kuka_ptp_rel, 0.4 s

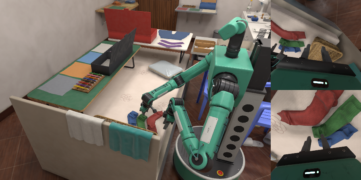R joints 46 -4 -67 70 24 -105 81, 571 63 86, 14 -30 -94, 36 91 -23, 35. L joints 11 52 -37 142 36 -101 72, 374 261 192, 26 5 -97, -23 97 -1, 40. Torso joints 488. Base. Camera 264 1228 1150, 26 -78 -57, -95 -32 0

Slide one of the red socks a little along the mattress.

R: PTP_REL {A1 -7.38, A2 11.20, A3 3.35, A4 18.63, A5 1.88, A6 -0.51, A7 5.92}
L: PTP_REL {A1 -0.10, A2 0.07, A3 0.03, A4 -0.08, A5 -0.02, A6 0.19, A7 -0.05}
